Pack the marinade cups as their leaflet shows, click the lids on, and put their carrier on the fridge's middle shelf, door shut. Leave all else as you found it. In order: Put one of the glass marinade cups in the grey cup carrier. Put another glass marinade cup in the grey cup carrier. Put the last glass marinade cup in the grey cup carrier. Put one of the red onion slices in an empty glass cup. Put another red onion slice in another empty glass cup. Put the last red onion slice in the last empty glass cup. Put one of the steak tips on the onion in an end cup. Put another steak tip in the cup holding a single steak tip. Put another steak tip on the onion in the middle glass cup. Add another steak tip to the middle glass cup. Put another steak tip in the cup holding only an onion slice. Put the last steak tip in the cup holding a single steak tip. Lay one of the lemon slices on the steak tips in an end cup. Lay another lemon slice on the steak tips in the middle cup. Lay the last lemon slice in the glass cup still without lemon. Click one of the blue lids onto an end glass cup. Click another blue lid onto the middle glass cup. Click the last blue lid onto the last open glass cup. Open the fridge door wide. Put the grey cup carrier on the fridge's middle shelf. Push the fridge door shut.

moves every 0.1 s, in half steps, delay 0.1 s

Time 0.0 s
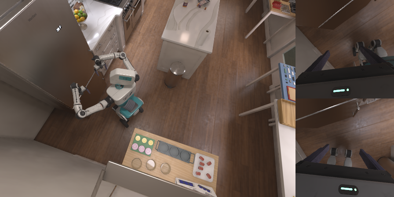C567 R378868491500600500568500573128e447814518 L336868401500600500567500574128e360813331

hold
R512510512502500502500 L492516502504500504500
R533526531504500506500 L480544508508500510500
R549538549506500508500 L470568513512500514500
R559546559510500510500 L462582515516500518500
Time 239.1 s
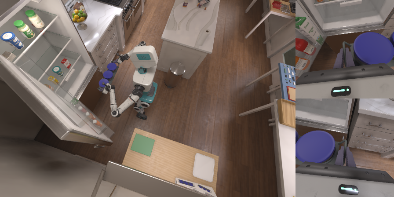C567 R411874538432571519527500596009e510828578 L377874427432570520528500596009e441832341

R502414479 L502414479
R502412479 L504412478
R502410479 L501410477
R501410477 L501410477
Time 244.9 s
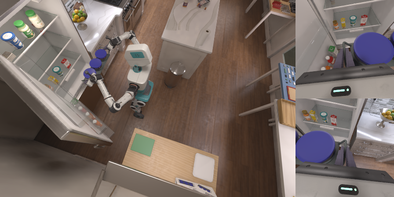C567 R394793522432571519527500596009e473780568 L361793411432570520529500596009e449769337

B560500499
B564500499
B566500499
B568500499
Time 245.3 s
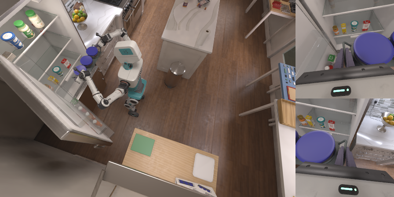C567 R368793530432571520528500596009e449780575 L334794419432570521529500596009e423769345

B568500499
B567500499
B564500499
B560500499
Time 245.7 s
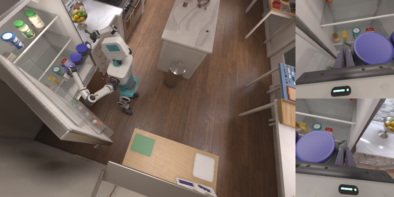C567 R339794539432571520528500596009e420780584 L305794428432571521529500596009e394769353

B555500499
B549500499
B541500499
B533500500
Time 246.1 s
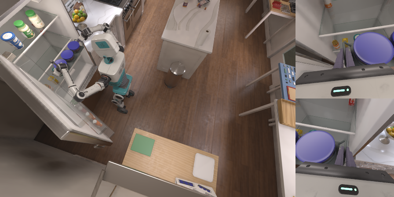C567 R317794546432571520528500596009e397780591 L283794436432571521529500596009e370769361

B525500500
B516500500
B507500500
hold
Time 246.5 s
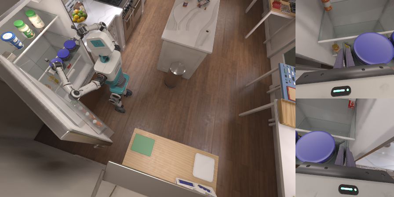C567 R308794549432571520528500596009e386780595 L273794438432571521529500596009e359769364

hold
hold
hold
R490496482 L488494483500500500500
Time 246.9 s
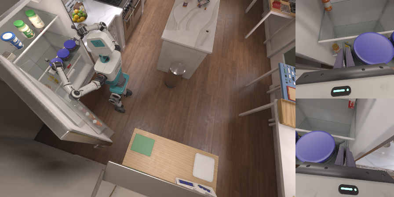C567 R308793549432571520528500596009e386780595 L274794438432570521529500596009e359769364

R477494465 L474494468e484530490
R467494460501502502500 L461496462500502500500e474538491
R458494467 L455496468e474530497
R451496484 L449492484e472514511
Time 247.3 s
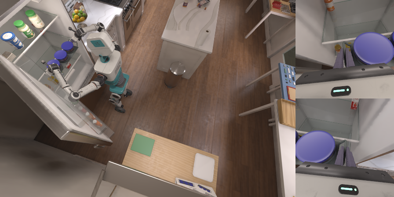C567 R302793542433571521529500596009e381778590 L267794432433571522530500595009e356774363

R446496500 L444494500e471498521
R441496512501500502500 L441494512e471486530
R438494517 L440494516e471482536
R441494518 L441494520501500502500e471482540
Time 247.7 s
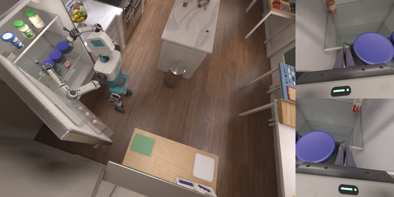C567 R289794542433571521530500596009e375778584 L253794432433571522531500595009e349775367

R441494518 L441494520e469484543
R439494519 L441494520e468486545
R439494519 L439492521e467488548
R439494519 L441492520e465492550
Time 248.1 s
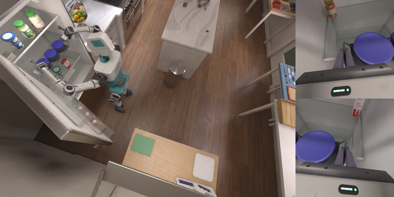C567 R275794547433571521530500596009e371780579 L239795436433571522531500595009e342771377

R441494518 L441492520e464496555
R441494518 L441494520e464498559
R443494518 L443494519e466502561
R457504509 L459502510e476506543
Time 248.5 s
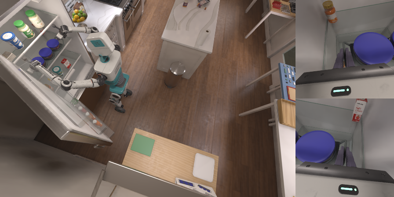C567 R261795551433571521530500596009e366780572 L225795440433571522531500595009e334771389

R475512499 L477512501e486510517
R490512495 L493512498e494508500
R501508496 L502508499e499502496
R506508498 L507506502e501500496
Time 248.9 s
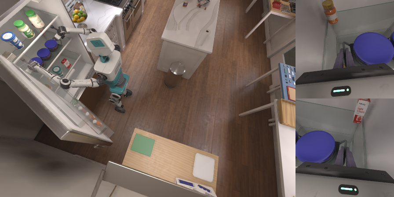C567 R255799551432570521530500596009e363782568 L219799441432570522531500595009e330773394

R506510500 L507512502e501504496
R504510499 Le498502501
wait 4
R502496499500500500500 L502496499500500500500
hold
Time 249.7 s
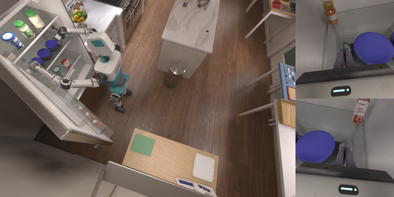C567 R256799551431569521530500596009e363783569 L220799441431569522530500595009e330773393

hold
hold
R504494499 L504494499
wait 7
R504498499500500500517 L504498499500500500517
hold
hold
hold
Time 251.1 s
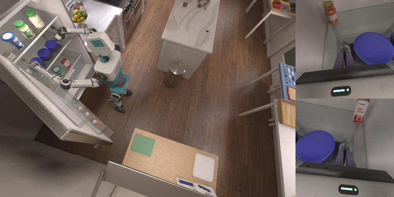C567 R256799551431570521530500596009e363782569 L220799441431569522530500595009e330773393

hold
L500504500
L500504500
R513496496499500498500 L514496498499500498500
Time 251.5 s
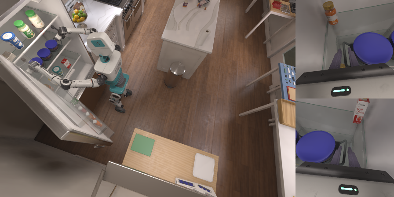C567 R256798551431569521530500596026e363782569 L220798441431569522531500595026e330773393

R531484491499500496500 L531486493499500496500
R540470488 L538474488
R542464487 L540466488
R547462483 L547464490
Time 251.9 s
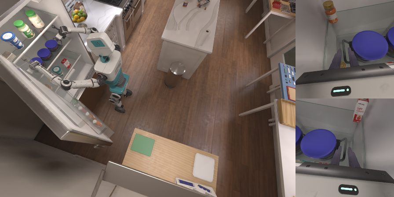C567 R261795549432570521530500596026e365780571 L225795439432570522530500595026e333772390

R558464476 L556464493
R574474467 L574474502500500500500e538484461
R587486457 L590484512e543486456
R594492459 L598492518e540494459
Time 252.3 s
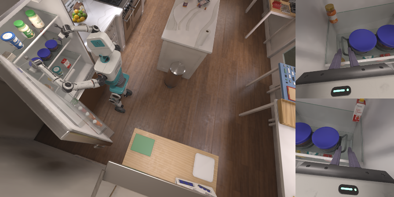C567 R274788544432570521530500596026e369776574 L238788438432570522530500595026e340769382

R596494464 L596494521e535496464
R598498470e530482524 L596498525e531496472
R599500474499500498500e545464524 L597500529e529494479
R588502479e550458518 L597502529
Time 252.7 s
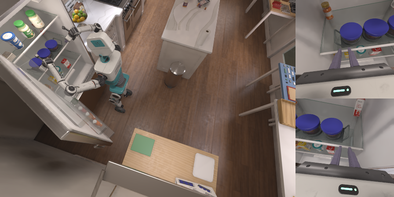C567 R295786536432570521529500596026e375773580 L259787443432570522530500595026e348768373

R571500485e543464512 L595500530e513502488
R541502492e525478505 L581500525e505504494
L561502521
L535502512
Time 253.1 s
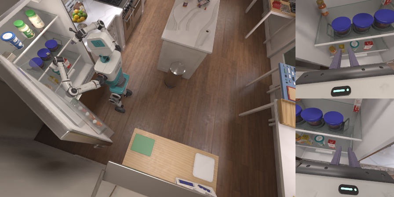C567 R310786533432570521530500596026e384766583 L280787449432570522530500595026e352768370

hold
hold
hold
hold
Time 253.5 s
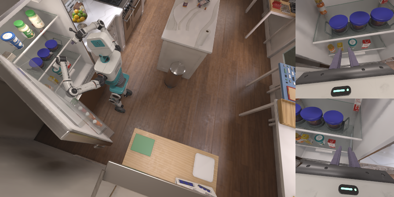C567 R310787533432570521530500596026e384766583 L284787451432570522530500595026e352767370

hold
R498500499
R498502499
hold
hold
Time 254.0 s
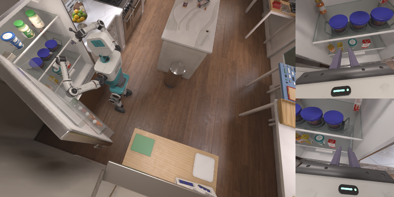C567 R310787532432571521530500596026e384766583 L284787451432570522531500595026e352767370

hold
B498500498
B492500493
B483500486
B474500478
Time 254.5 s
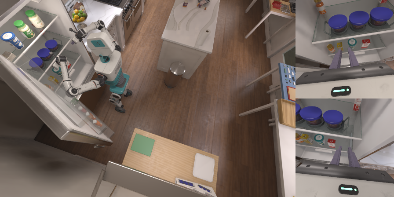C567 R311787533433571522530500595026e386766583 L284787452433571522531500595026e353767370

R504498501 L504496501 B465501470
R503498501 L503498501 B457502462
B450502456
B444502451
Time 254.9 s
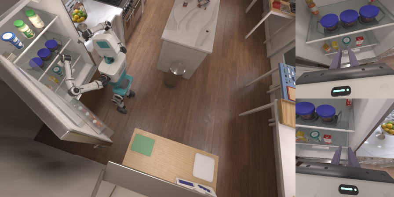C567 R331787538435571527539500592026e409766581 L297787459435571528540500592026e357767372

L503498501 B439503447
B436504444
R502500499 B434504442
B432504441
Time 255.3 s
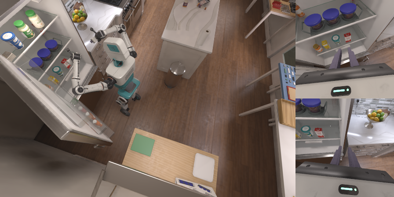C567 R367787542440571537553500585026e451766572 L321787470440570538554500584026e366767375

B432504440
B433503441
B436503444
B441503448
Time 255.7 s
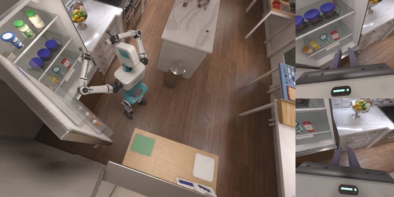C567 R408787540447570548567500574026e496766554 L349787477448570548568500573026e377767375

B446503452
B452502458
R497500500 B458501464
B466501471
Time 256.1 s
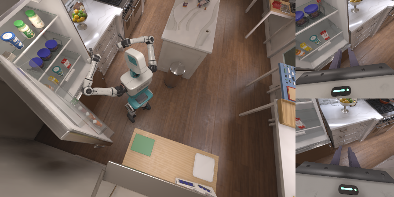C567 R437787533454570554577500564026e530766533 L371787479455570555577500563026e385767374

L497502500 B475501478
B485500486
R496502502 L496502499 B494500494
hold
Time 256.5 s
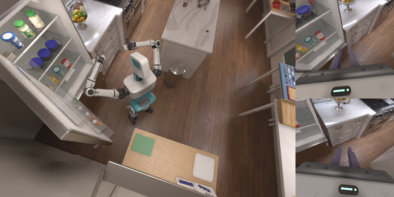C567 R455787527459570558582500557026e545766522 L385787478460570559583500556026e389767373

hold
hold
hold
hold
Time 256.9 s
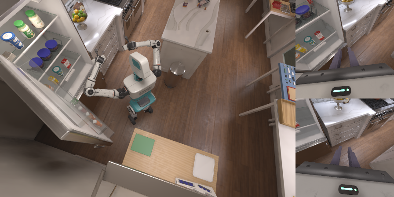C567 R455787527459571558582500557026e545766522 L384787478460570559583500556026e389767373

B498500506
B495500518
B492500531
R498498496 L499498494 B488500544
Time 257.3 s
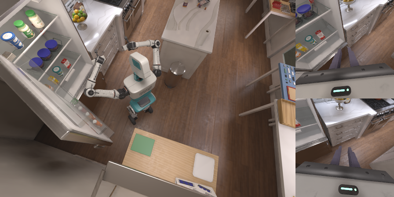C567 R453787526458571557581500559026e543766522 L383787475459570558581500558026e390767369

B485499554
L500500497 B482499563
R501500499 L501500499 B481499569
B480499573
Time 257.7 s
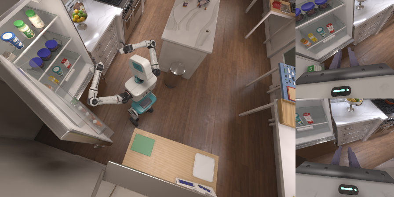C567 R440787510450571550570500571026e529766521 L379787449450570551571500570026e403767346

R499500498 B480498574
B480498573
B481499569
B483499562
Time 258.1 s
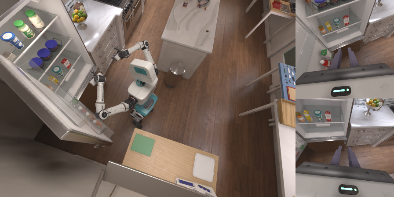C567 R425787485440571537553500585026e510766516 L380787412440570538554500584026e426768317

B485499554
B488499543
R502500504 B492500531
L499500503 B496500518
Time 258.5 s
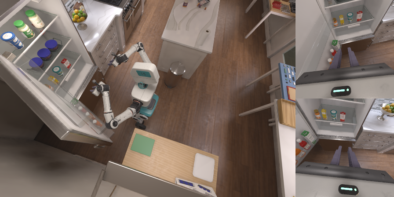C567 R419787465434571527538500593026e497766509 L387787385434570528539500592026e448768299

hold
R499502504 L498500505
hold
R500500500 L500500500
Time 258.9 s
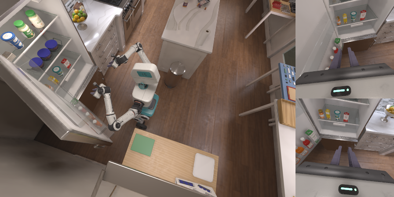C567 R418787462434571525535500594026e494766508 L388787381434570525536500593026e452767297

hold
hold
hold
R513524519499500498500 L523502481511504500484e505540466
